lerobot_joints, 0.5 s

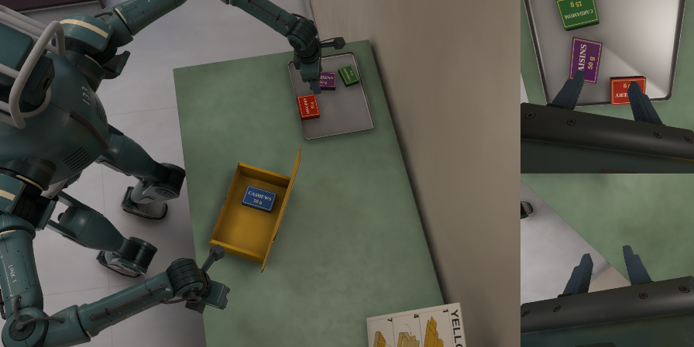R joints 111 48 -107 93 97 -81 -47, 526 -259 965, 17 0 -99, 99 1 17, 45. L joints 100 55 -109 71 92 -68 30, 590 425 887, 26 5 -96, 23 -97 1, 64. Torso joints 328. Base. Camera 710 -394 2215, -13 35 -93, 95 31 -2
{"right_j1.pos": 110.8, "right_j2.pos": 48.4, "right_j3.pos": -107.0, "right_j4.pos": 93.5, "right_j5.pos": 96.8, "right_j6.pos": -81.0, "right_j7.pos": -46.8, "right_grip.pos": 41, "left_j1.pos": 99.8, "left_j2.pos": 54.8, "left_j3.pos": -109.1, "left_j4.pos": 71.2, "left_j5.pos": 91.9, "left_j6.pos": -67.5, "left_j7.pos": 30.0, "left_grip.pos": 58, "t1.pos": 327.6, "forward.pos": 0.0, "left.pos": 0.0, "turn_left.pos": 0.0}

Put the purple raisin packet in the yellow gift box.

{"right_j1.pos": 110.7, "right_j2.pos": 48.4, "right_j3.pos": -107.1, "right_j4.pos": 93.5, "right_j5.pos": 96.7, "right_j6.pos": -80.8, "right_j7.pos": -46.8, "right_grip.pos": 41, "left_j1.pos": 96.7, "left_j2.pos": 52.1, "left_j3.pos": -109.1, "left_j4.pos": 58.8, "left_j5.pos": 96.0, "left_j6.pos": -67.4, "left_j7.pos": 21.9, "left_grip.pos": 58, "t1.pos": 329.2, "forward.pos": 0.0, "left.pos": 0.0, "turn_left.pos": 0.0}
